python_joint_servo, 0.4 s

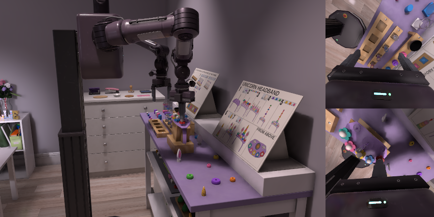R joints 99 32 -117 114 -66 -2 -55, 396 -112 177, 1 0 -100, 71 -71 1, 0. L joints 107 69 -125 119 -70 -4 78, 381 305 184, 0 -1 -100, 87 50 0, 110. Torso joints 841. Base. Camera 57 -1337 514, 19 95 -23, 98 -20 -1
right.servo_j([1.735, 0.552, -2.047, 1.990, -1.158, -0.037, -0.959])
right.gripper.move(0.000)
left.servo_j([1.866, 1.199, -2.186, 2.074, -1.215, -0.063, 1.355])
left.gripper.move(0.110)
torso.move(0.841)
base.move(0.000, 0.000, 0.000)

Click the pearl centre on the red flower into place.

right.servo_j([1.697, 0.536, -2.069, 1.948, -1.129, -0.054, -0.984])
left.servo_j([1.864, 1.184, -2.184, 2.056, -1.214, -0.052, 1.353])
torso.move(0.839)
